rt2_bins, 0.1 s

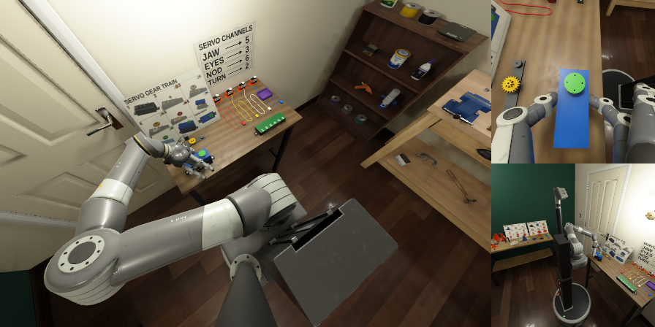R 470 112 82, 1 -54 -84, -100 -7 3, 49, tips 0 -38 175, 30 111 168, 0 35 177, -30 111 168. Base. Camera -7 123 821, 38 -24 -89, -54 -84 0

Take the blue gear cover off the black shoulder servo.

0 128 129 134 128 128 128 197 128 128 128 128 128 128 128 128 128 128 128 128 128 128 128
